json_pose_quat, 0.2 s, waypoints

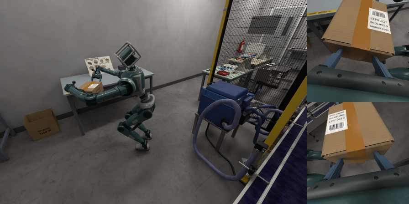R 529 -147 894, 1 75 -66, 100 -1 0, 90. L 530 151 893, 0 -75 -66, -100 1 0, 90. Base. Camera -271 1291 1503, 5 -86 -51, -100 -6 0
{"right": {"position": [0.529, -0.147, 0.894], "rotation": [0.292, -0.648, -0.640, -0.293], "gripper": 0.090}, "left": {"position": [0.530, 0.151, 0.893], "rotation": [0.290, 0.641, -0.648, 0.291], "gripper": 0.090}, "base": [0.000, 0.000, 0.000]}

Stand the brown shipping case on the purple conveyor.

{"right": {"position": [0.527, -0.137, 0.898], "rotation": [0.300, -0.640, -0.640, -0.302]}, "left": {"position": [0.529, 0.141, 0.897], "rotation": [0.295, 0.639, -0.644, 0.301]}, "base": [0.000, 0.000, 0.003]}
